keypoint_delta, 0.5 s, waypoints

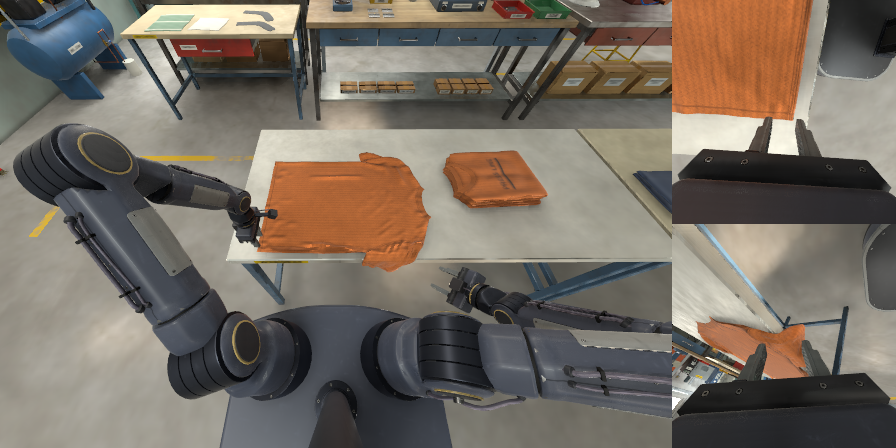R 331 711 240, -34 73 59, -46 42 -78, 50. L -276 712 382, 0 100 0, 0 0 -100, 33. Base. Head 0 58. Camera 1578, 0 85 53, 100 0 0

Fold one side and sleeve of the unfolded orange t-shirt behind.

R519623502432445505410405506 L500525501 B500500500 E499500
